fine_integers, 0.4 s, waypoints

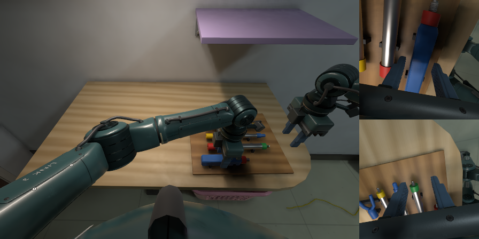R 416 -374 114, 1 0 -100, -100 3 -1, 42. L 394 -161 47, -1 2 -100, -100 4 1, 47. Base. Head -3 46. Camera 110 -4 527, 70 -4 -72, -5 -100 0
41597,-37402,11448,-21789,22521,-132,4203,39426,-16101,4706,-21748,22549,315,4683,0,0,0,-512,7985

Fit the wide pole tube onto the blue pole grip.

41570,-37387,11441,-21788,22520,-130,4203,39394,-16161,2202,-21739,22552,277,4683,-2,-14,0,-508,7985
